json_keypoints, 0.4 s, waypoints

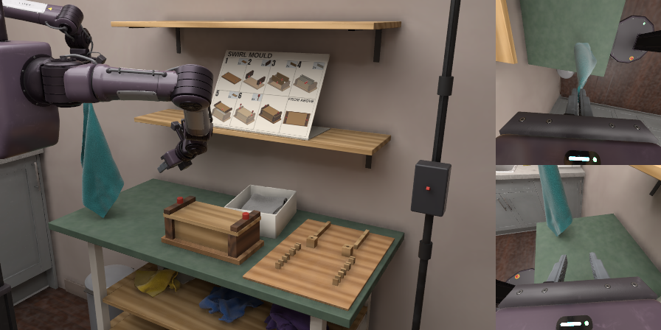R 501 -169 1102, 25 78 -57, 97 -22 11, 43. L 484 162 1314, 12 8 -99, -99 -1 -12, 3. Base. Camera -702 -1145 1588, 84 46 -30, 48 -88 0
{"right": {"points": [471.4, -263.1, 1170.7, 470.4, -162.4, 1098.2, 531.5, -176.5, 1105.2]}, "left": {"points": [470.0, 151.6, 1432.3, 473.1, 161.4, 1312.2, 495.5, 161.6, 1314.9]}, "base": [0.0, 0.0, 0.000]}

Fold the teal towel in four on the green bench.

{"right": {"points": [471.3, -263.4, 1170.5, 470.3, -162.7, 1098.0, 531.4, -176.8, 1105.0]}, "left": {"points": [470.0, 151.7, 1432.6, 474.3, 161.4, 1312.6, 494.2, 161.6, 1315.0]}, "base": [0.0, 0.7, 0.000]}
